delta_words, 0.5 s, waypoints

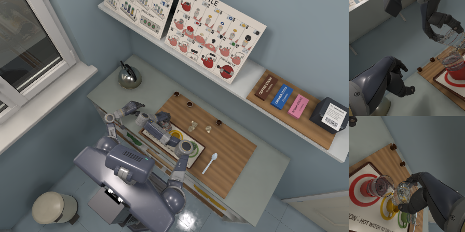R 9 1367 584, 39 90 -19, 57 -8 81, 60, tips 15 10 125, 24 85 125, 6 84 125, -10 43 56, -22 42 51. L -162 1395 701, 59 71 38, -60 71 -38, 32, tips 15 -14 125, 15 -79 126, 6 -44 74, -10 -40 66, -22 -39 60. Base. Camera 2347, 5 91 42, 100 -5 0

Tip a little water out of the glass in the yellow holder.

R up 1 tipaway 0 close 14t502536492i498484499m500481496r500500500l500500500 L up 1 close 1i500499500m500500500r500500500l501500499 B500500500
